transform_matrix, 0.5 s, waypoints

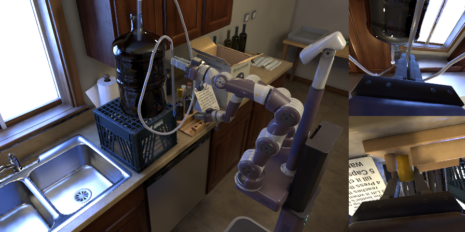R 608 -134 976, 93 10 -35, -10 99 0, 35. L 448 268 1541, 97 19 17, -19 98 -1, 9. Base. Camera -273 1071 2012, 55 -61 -57, -74 -67 -1
right matrix: -0.349 -0.103 0.932 0.608 -0.034 0.995 0.098 -0.134 -0.937 0.002 -0.350 0.976; gripper: 0.035
left matrix: 0.167 -0.192 0.967 0.448 0.023 0.981 0.191 0.268 -0.986 -0.010 0.168 1.541; gripper: 0.009
base: 0.000 0.000 0.000

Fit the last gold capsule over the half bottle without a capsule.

right matrix: -0.348 -0.104 0.932 0.610 -0.035 0.995 0.098 -0.134 -0.937 0.002 -0.350 1.173; gripper: 0.029
left matrix: 0.167 -0.191 0.967 0.448 0.024 0.982 0.190 0.268 -0.986 -0.009 0.169 1.541; gripper: 0.000
